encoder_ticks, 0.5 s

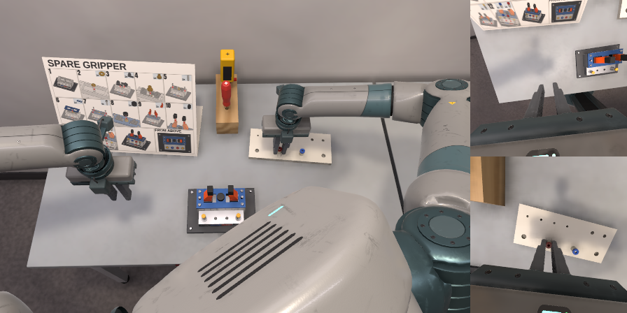R joints 58 46 -91 102 62 -72 77, 530 -270 35, 0 0 -100, -29 -96 0, 15. L joints 98 41 -121 129 77 -66 -108, 455 194 209, 0 0 -100, -29 -96 0, 23. Torso joints 929. Base. Camera 72 36 1053, 42 -15 -90, -31 -95 1
2709,2576,1016,3204,2757,1234,2922,15,3158,2514,669,3514,2923,1297,823,23,929,0,0,2048

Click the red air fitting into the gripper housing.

2722,2623,1026,3346,2749,1175,3003,9,3158,2514,669,3515,2923,1297,824,23,929,0,0,2048
